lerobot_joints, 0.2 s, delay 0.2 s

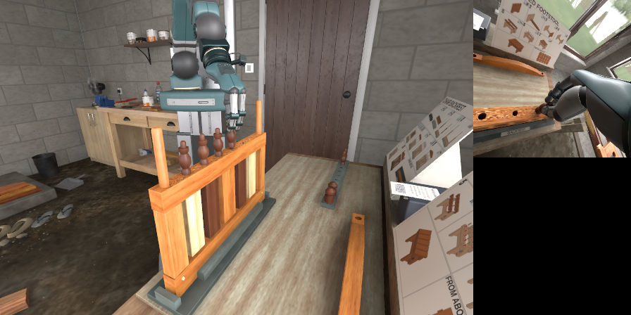R joints -32 26 110 7 -3, 530 314 1087, 1 -3 -100, 82 57 -1, 9, tips 15 34 124, 21 56 124, 4 59 125. Torso joints 756. Base. Camera 1042 437 1199, -92 -21 -34, -21 98 -2
{"j1.pos": -32.3, "j2.pos": 26.2, "j3.pos": 110.3, "j4.pos": 7.2, "j5.pos": -2.7, "grip.pos": 9, "thumb_x.pos": 15.3, "thumb_y.pos": 33.9, "thumb_z.pos": 124.2, "index_x.pos": 21.1, "index_y.pos": 56.5, "index_z.pos": 124.3, "middle_x.pos": 3.5, "middle_y.pos": 58.8, "middle_z.pos": 125.3, "t1.pos": 756.4, "forward.pos": 0.0, "left.pos": 0.0, "turn_left.pos": 0.0}

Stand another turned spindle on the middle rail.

{"j1.pos": -32.3, "j2.pos": 26.7, "j3.pos": 110.7, "j4.pos": 6.3, "j5.pos": -2.7, "grip.pos": 0, "thumb_x.pos": 15.3, "thumb_y.pos": 36.9, "thumb_z.pos": 123.1, "index_x.pos": 21.1, "index_y.pos": 55.5, "index_z.pos": 124.3, "middle_x.pos": 3.5, "middle_y.pos": 56.8, "middle_z.pos": 124.3, "t1.pos": 756.4, "forward.pos": 0.0, "left.pos": 0.0, "turn_left.pos": 0.0}
